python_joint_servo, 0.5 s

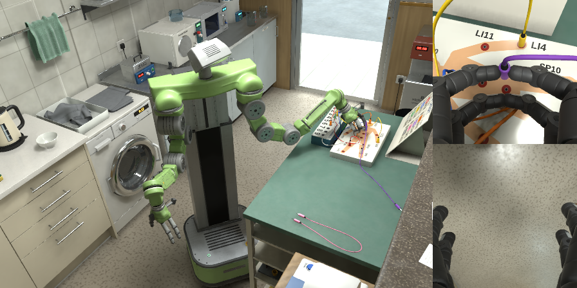R joints 26 -37 96 55 113 157 58, 396 -341 818, -2 3 -100, 87 48 0, 126, tips 18 -74 147, 18 74 147, -18 74 147, -18 -74 147. L joints 93 19 33 75 58 -112 95, 140 813 897, 34 56 -76, 82 -57 -6, 6, tips 19 10 130, 18 -12 131, -18 -5 131, -18 5 132. Torso joints 579. Base. Camera 1642 -339 2111, -80 18 -57, 28 96 -9
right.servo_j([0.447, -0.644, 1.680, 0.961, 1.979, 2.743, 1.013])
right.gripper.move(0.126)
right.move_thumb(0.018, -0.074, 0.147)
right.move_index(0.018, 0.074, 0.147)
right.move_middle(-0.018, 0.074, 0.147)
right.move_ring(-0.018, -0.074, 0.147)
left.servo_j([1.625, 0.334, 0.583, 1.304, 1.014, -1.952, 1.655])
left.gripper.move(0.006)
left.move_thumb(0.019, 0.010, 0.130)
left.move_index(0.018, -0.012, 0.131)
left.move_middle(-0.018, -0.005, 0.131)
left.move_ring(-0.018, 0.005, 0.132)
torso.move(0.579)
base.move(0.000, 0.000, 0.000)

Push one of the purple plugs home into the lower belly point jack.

left.servo_j([1.632, 0.322, 0.574, 1.296, 1.007, -1.914, 1.692])
left.gripper.move(0.000)
left.move_thumb(0.019, 0.005, 0.127)
left.move_index(0.018, -0.005, 0.127)
left.move_middle(-0.018, 0.004, 0.126)
left.move_ring(-0.018, -0.004, 0.125)
